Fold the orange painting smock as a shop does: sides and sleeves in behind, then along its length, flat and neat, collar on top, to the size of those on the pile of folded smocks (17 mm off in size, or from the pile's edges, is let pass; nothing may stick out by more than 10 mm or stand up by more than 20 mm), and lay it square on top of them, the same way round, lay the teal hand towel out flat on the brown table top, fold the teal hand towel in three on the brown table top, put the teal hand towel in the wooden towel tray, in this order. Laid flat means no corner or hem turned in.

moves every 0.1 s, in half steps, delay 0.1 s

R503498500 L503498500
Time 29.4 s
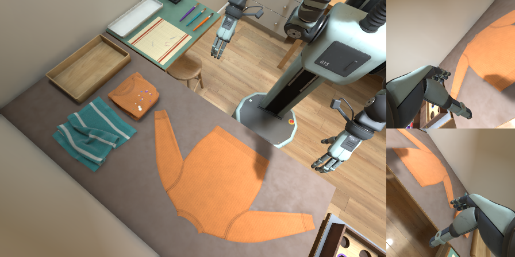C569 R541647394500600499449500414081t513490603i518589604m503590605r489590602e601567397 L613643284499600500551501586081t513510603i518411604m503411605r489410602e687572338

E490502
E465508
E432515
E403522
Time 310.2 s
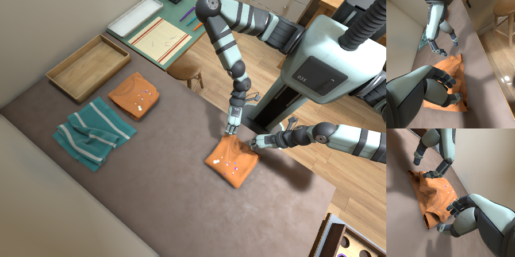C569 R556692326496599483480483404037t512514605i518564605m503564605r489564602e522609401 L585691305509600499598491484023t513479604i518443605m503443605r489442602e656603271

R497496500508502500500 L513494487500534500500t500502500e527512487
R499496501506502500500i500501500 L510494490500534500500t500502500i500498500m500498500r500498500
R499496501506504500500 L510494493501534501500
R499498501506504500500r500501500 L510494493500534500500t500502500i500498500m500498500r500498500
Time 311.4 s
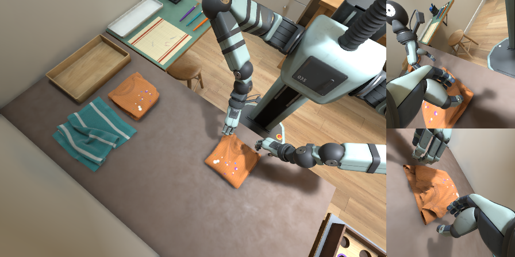C569 R554691326498600494473494404040t512513605i518566605m503566605r489566602e526600394 L590688299505600493562491422033t512483604i518438605m503438605r489437602e660603270

R500498500503504500500 L506498494500534500500
R500498500501504499500t501499500i500501500m501501500 L504498496500534500500i500499500m500499500r500499500
R500498500500504500500 L503498497500534500500e475500508
R500498500500504500500 L503498497500534500500t500501500i500498500m500498500r500498500
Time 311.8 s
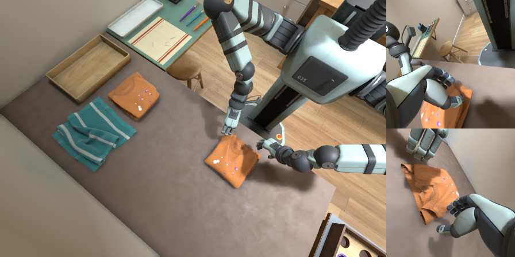C569 R553691326498600496469496405041t513513605i518566605m504566605r489566602e527598391 L590688297503600492536491407036t512485604i518436605m503436606r489436602e655601273

L504500499500532500500
R501498499500504500500t500499500r500501500 L501500499500532500500t500502500
L500500500500534500500
R501498499500504500500e501502493 L501500499499534501500i500499500r500499500
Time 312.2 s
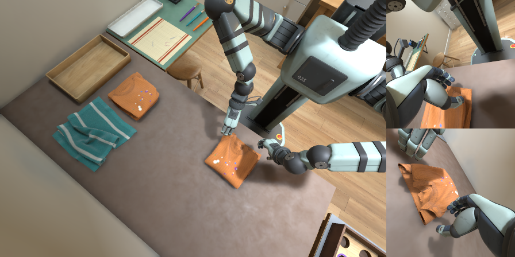C569 R553691325499600496467496406042t513512605i518566605m504567605r489567602e528597390 L590688297501600491514491401039t512486604i518435605m503435606r489435602e650600275

R500498500500504500500e501504493 L500500500499534501500
R503500500500504500500i500501500 L500500500499534499500m500499500
R503500500500504500500 L500502500499534499500
R503500500500504500500 L500502500499532501500t501501500i500499500r500499500
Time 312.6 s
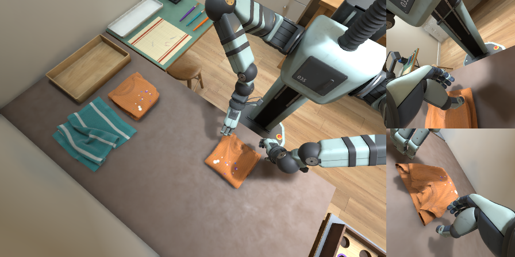C569 R553691325499600496465496407042t513512605i518567605m504567605r489567602e528597389 L590688297499600490488490401040t512487604i518434605m503434606r489434602e643597280

R501498499501504501500 L500502500499532501500
R504498499501504501500m500501500 L499504501497534500500m500499500r500499500
R504500499499504501500 L497504503497534500500t500501500
R503500500499504501500 L497504503499532501500t500501500i500499500r500499500
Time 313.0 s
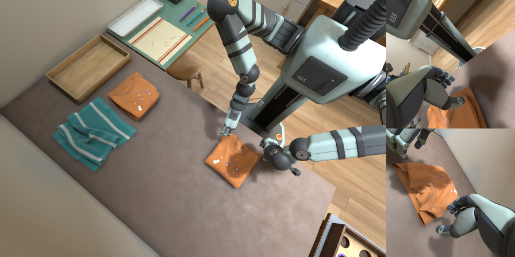C569 R553691325498600497462496408043t513512605i518567605m504567605r489567602e529596386 L589689297496599490463489408041t513488604i518434605m503433606r489433602e636596286

R501500499500504500500 L497504503499530501500
R503500497500504500500 L500504503499528499500e470494535
R504500499 L500502503500520500500
L499500501499512501500
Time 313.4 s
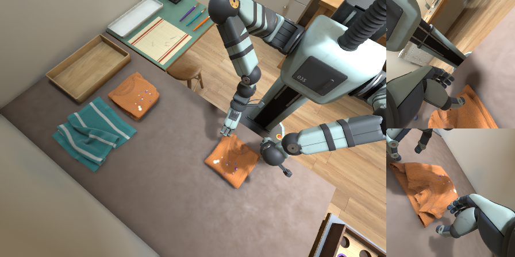C569 R553691324498600497459496409043t513512605i518567605m504567605r489567602e531595383 L587690297493599490443488419043t513488604i518433605m503433606r489432602e628594295

hold
hold
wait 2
R504498499 L506500500
R508498497 L511500497 B501499498
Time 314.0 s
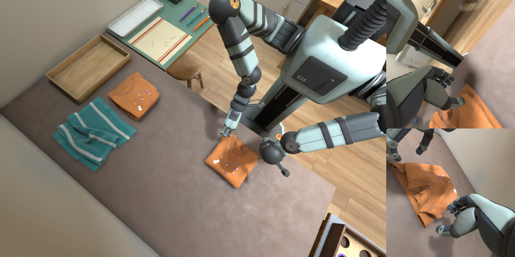C569 R553691324498600497459496409043t513512605i518567605m504567605r489567602e531595383 L587690297493599490441487420043t513488604i518433605m503433606r489432602e628594296

R516498493500498500500 L517498494500498500500 B502497494
R523500486500496500500 L524498490500496500500 B502494491
R527500481500496500500 L531500489500494500500 B503492488
R534498480500494500500 L538500487500494500500 B504491485
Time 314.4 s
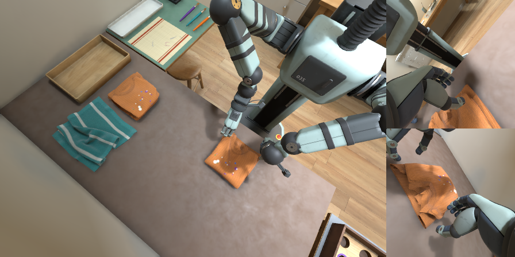C569 R554691324498600497459496409043t513512605i518567605m504567605r489567602e531594382 L588690297493599490441488420043t513488604i518433605m503433606r489432602e627593295

R539498476500494500500 L545498485500494500500 B505490483
R544500473500492500500 L550498481500492500500 B506489481
R545500471500492500500 L553498480500492500500 B506487480
R548498470500492500500 L554500481500492500500 B506487478
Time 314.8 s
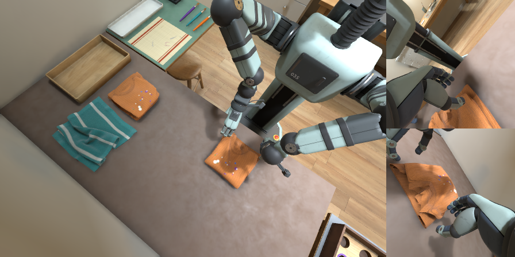C569 R554691324498600497459496409043t513512605i518567605m504567605r489567602e531592378 L588690297493599490441488420043t513488604i518433605m503433606r489432602e624589293

R549498471500492500500e530502452 L555500481500492500500 B506487478
R548500470500492500500 L556498482500492500500 B506487478
R548500469500492500500 L555498479500492500500 B506487479
R545498471499492502500 L550498481500492500500 B506488480
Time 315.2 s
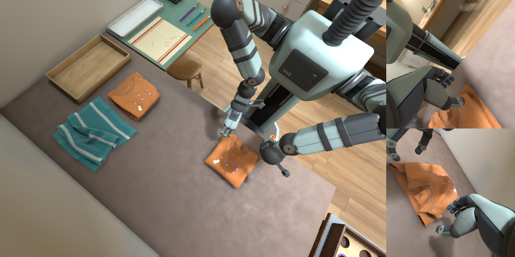C569 R553691324498600497458497409043t513512605i518567605m504567605r489567602e532592376 L587691297492599490441488421043t513488604i518433605m503433606r489432602e620586292

R539498477499492502500 L545498483500492500500 B505489482
R535500478500494500500 L539498486500494500500 B504490485
R530500482500494500500 L534500490500496500500 B504492487
R523498487 L527498492500496500500 B503494490
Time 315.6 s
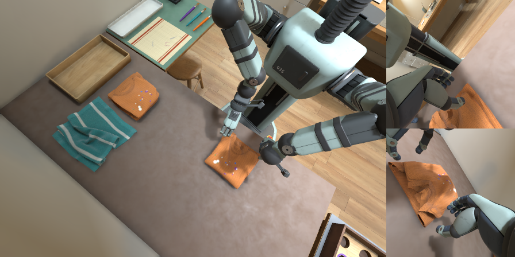C569 R553691324498600497458496409043t513512605i518567605m504567605r489567602e532592376 L587690297492599490441488420043t513488604i518433605m503433606r489432602e616583292

R516498491500498500500 L519498493 B502496493
R511498495 L511500498 B501498496
hold
hold
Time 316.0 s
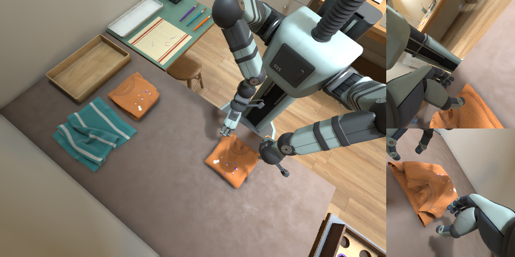C569 R553691324498600497458496409043t513512605i518567605m504567605r489567602e532592376 L587690297492599490440488421043t513488604i518433605m503433606r489432602e614582292

hold
R501500503
hold
hold
hold
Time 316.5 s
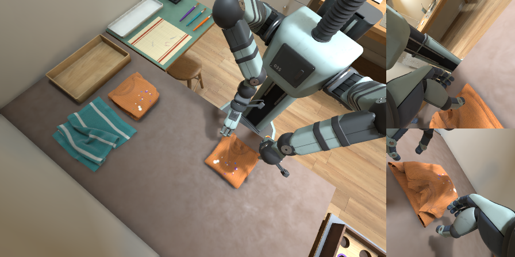C569 R553691324498600497458496409043t513512605i518567605m504567605r489567602e532592376 L587691297492599490440488421043t513488604i518433605m503433606r489432602e614582292

R504500500499504502500t500499500r500501500 L501500503
R508502498496508502500i500501500m500501500 L498504503500498500500t500501500m500499500
R513506494494514501500 L495508504501496498500
R517512492493520503500t500498500r500501500 L494514506501496498500i500499500r500499500
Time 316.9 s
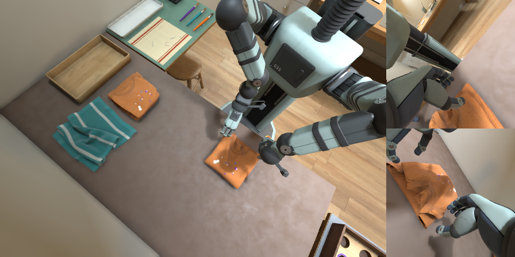C569 R554692324497600495454494411044t513511605i518568605m504568605r489568602e535592373 L586691297493599490441488420043t513489604i518433605m503433606r489432602e614583291

R520518491492522505500i500501500m500501500 L493520507501496498500
R519522493492520505500r500501500 L493524507501496498500
R513526494496514502500e524538463 L496528507
R508530498497506501500e494548477 L498532503500498500500
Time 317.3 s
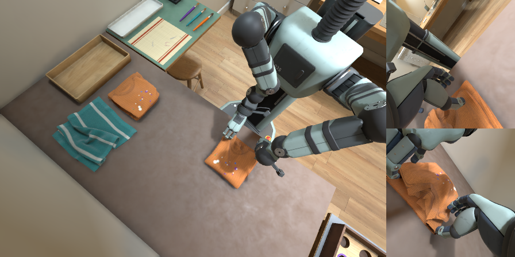C569 R558696321494599491442489419046t513510605i518568605m504569605r489569602e546595362 L585696298494599491443490418044t513489604i518432605m503432606r489432602e611587290

R503532502e492544483 L498532503
R501530503e497534486 L501528503
R502522501e493524493 L502520501
R503514502e488522497 L501512503
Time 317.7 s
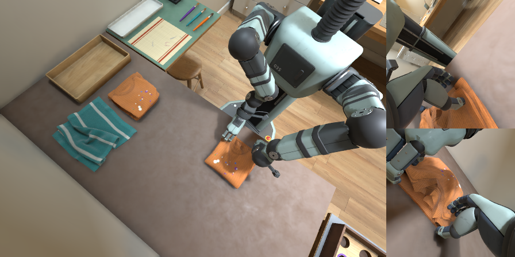C569 R559704321493599491441489420047t513510605i518569605m504569605r489569602e546605357 L585703298494599491444490418044t513489604i518432605m503432606r489431602e608592288

Re491516499
L501500503
Rm499500500
hold
hold
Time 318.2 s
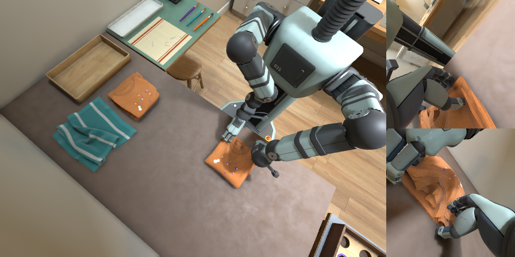C569 R559704321493599491441489420047t513510605i518569605m503570605r489569602e545606357 L585704299494599491444490418045t513489604i518432605m503432606r489431602e607593288

hold
Rm500499500 L499498502
L498498503t500500501
hold
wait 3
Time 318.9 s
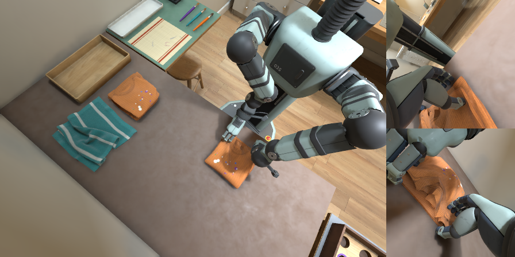C569 R559704321493599491441489420047t513510605i518569605m503569605r489569602e545606357 L585704299494599491444490418045t513490605i518432605m503432606r489431602e607593288

R501504503 L501502503
R501506503 L501506503t500500499
R501506503 L499506502
R501508503 L500506500
hold
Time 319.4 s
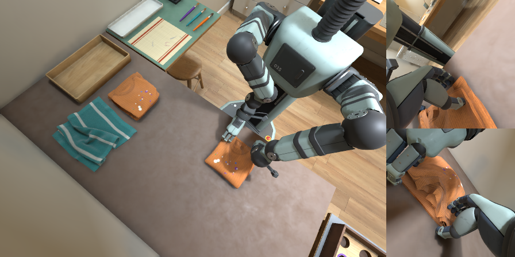C569 R559705321493599491441488420047t513509605i518569605m503569605r489569602e545607357 L585705299494599491444489418045t513490605i518432605m503432606r489431602e606594288

Ri500501500m501499500 L501502503
Lt499499500
hold
Ri499500500
hold
L499502502t499498500
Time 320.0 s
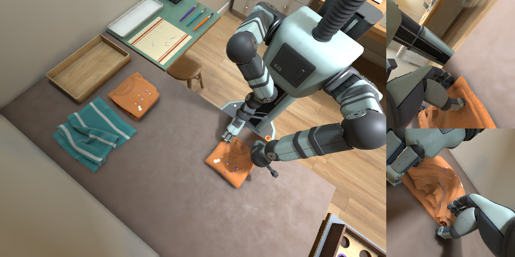C569 R559705321493599491441489420047t513509605i517569605m504569605r489569602e545607357 L585706299494599491444489418046t513490604i518432605m503432606r489431602e606594288

L499504502
Rm500499501
hold
Rm499499501
Ri501500500 Lt499498501
hold
Rm500499500
L502506501t499498500
Ri500500501
L501506503
Rt500500499
hold
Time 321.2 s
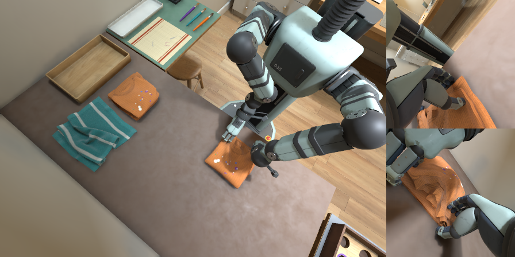C569 R559705321493599491441488420047t512509604i518569606m503569605r489569602e545607357 L585706299494599490444489418045t513490605i518432605m503432605r489431602e606594288

Lt499497500m500499500
Ri500500499
hold
Rt500501501
R501506503499500502500t500503501i500498500m500498500r500498500 Lt500499500m501500500r500503500
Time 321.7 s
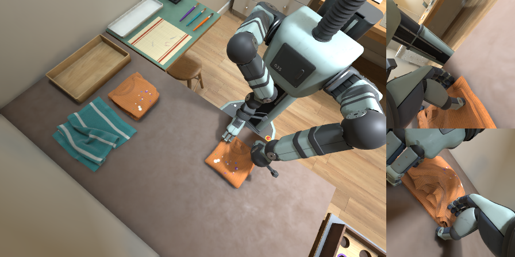C569 R559705321493599490441488420048t512509604i518569605m503569605r489569602e545607357 L585706299494599490444489418045t513490605i518432605m503432605r489431602e606594288

R500508504494500506500t500507501i500497500r500495500 L499504502500500500500t500493500i499504500m500502500r500506500
R501508506491500506500t501513499i500494499m500497499r500495500 L501504503499500502500t500487498i499507499m500504499
R501510503492500505500t501521497i500490499m500495499r500496500 L502504501499500502500t501479497i499511499m500506499r500504500
Rm500494499r500497500 L502504501499500502500t501480496i500510498m500506499r500504500
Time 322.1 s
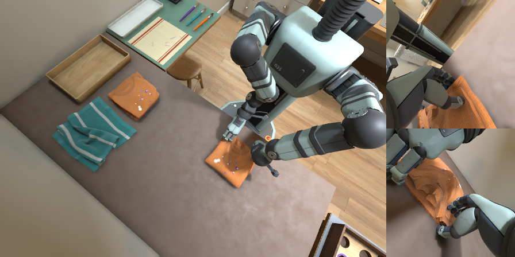C569 R559705321490599487442483421039t513514604i518565605m503567605r489565602e548608355 L585706299493599489444487418037t513485604i517437605m503435605r489437602e606594288

R497508501496502502500t502520495i499489498m500492499r500495500 Lt502479495i500511498m500508499r500505500
R501504503495500504500t501514496i499490498m500491499r500494500 L504504505497500501500t502483495i500510498m500508499r500506500
Ri500490498m500492499r500494500 Lt501486496i500508499m500507499r500506500
R504502505498500503500t500507498i500492498m500492499r500494500 L502504504497500501500t501489496i500507498m500506499r500506500
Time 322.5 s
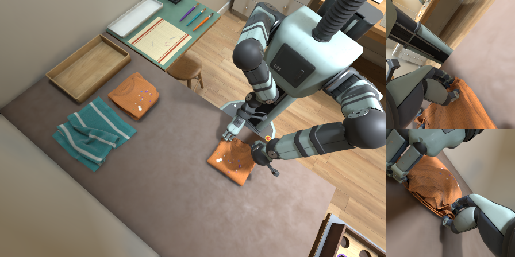C569 R558706320488598484442480421010t514535600i517555603m503560604r489559602e550609353 L584706299491599487444484419010t514468601i517448603m504443604r489442602e607593288

Ri500492499r500495500e497514498 L502504504497500501500i500506499m500505500r500505500
R502504504497500501500t500506499m500494500r500495500 L502502504499500502500t501490496i500507498m500505499r500504500
R502502504497500501500t501506498i500492498 L501502503499500502500i500508498r500503500
R502504504496500502500t501508497i500491497m500494499r501496500e502514494 L502504501496500502500t501489496i500508498m500504499r500503500
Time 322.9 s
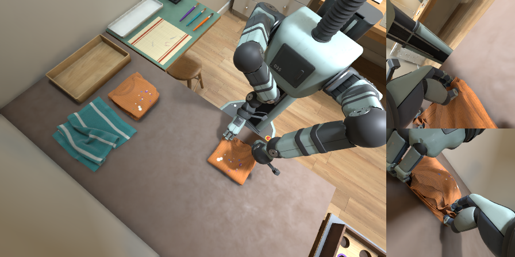C569 R558706321486597482442477422005t514537600i517552604m503555604r489554603e551611353 L584706299490598486444482419004t514466601i517449603m503448604r489448602e607592288

R502504504t501508497m500494499r501496499e498520496 L503504502496500502500
R502504504497500501500t501508497i500490497m500494499e497516498 L501504503497500501500i500509497m500504499r500502500
Re498512499 L501502503497500501500t501488496m500504499r500502500
Rt501509497m501494499r500497500 L502502501496500502500m500504499
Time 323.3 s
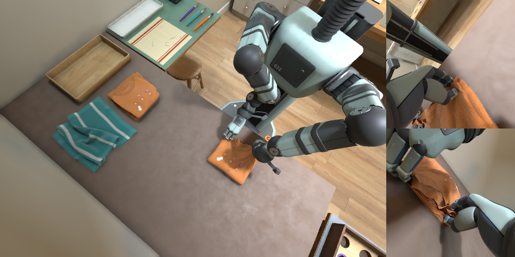C569 R559705321485597479443474422003t514537600i518552604m503553604r490551602e552614352 L584706299488598483445479419003t514466601i518450604m503449604r489451602e607591289

R502504504500502500500i499489496 L502504501496500502500t501487495i499510497m500504499r500502500
Rt501510496m500494498r500497500 L502504501496500502500m500505499
Rm500493498
L502504501497500501500t501486494i499511496r500502500
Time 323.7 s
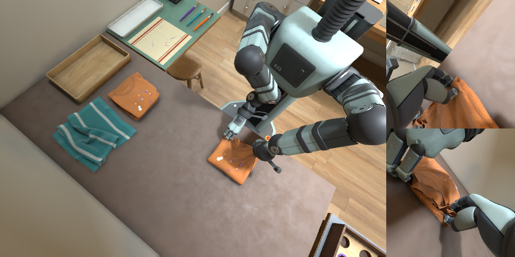C569 R559705321484596479442474423002t514538601i518552605m503553605r490550603e553614351 L585706299487597481445476420003t514466602i518450604m503450604r489452603e607591289

R501504503 Lm501505498
hold
Rt501510496r500498499
Ri499488497
Ri499488496 Lm500505498
Rt501511495r500498500
Ri500487496m500493498
